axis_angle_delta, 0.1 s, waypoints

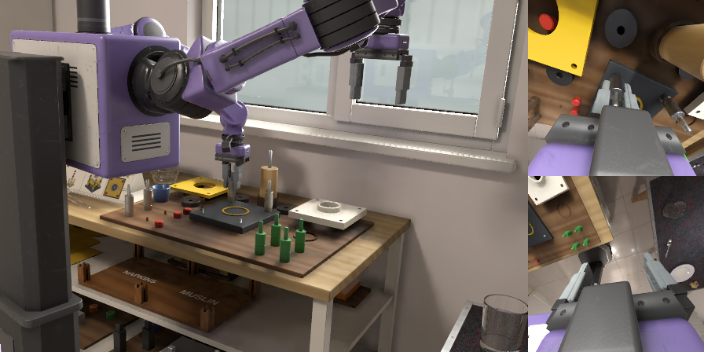R 449 -400 419, 0 0 -100, 0 -100 0, 94. L 594 146 92, 1 0 -100, 35 -94 0, 24. Base. Camera -537 -947 515, 74 63 -24, 66 -75 4

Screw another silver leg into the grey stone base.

right position: 0.1 0.1 -0.1; rotation: 0.39 0.81 0.44 0.2
left position: 0.2 0.1 -0.2; rotation: 0.00 0.01 -1.00 36.5; gripper: 0.1
base: 0.0 0.0 0.0
